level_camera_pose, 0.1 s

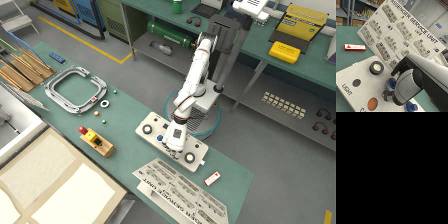R 59 851 257, -1 100 -1, -29 -1 -96, 38, tips 23 26 177, 21 109 178, 9 62 105, -14 57 94, -30 56 85. Base. Camera 926, 1 87 49, 100 -1 0
R515713314499600499471499404038t500500500i500500500m500500500r500500500l500500500 B500500500

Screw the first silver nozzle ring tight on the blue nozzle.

R511713316499600500472499404039t498499500m500500499l500500499
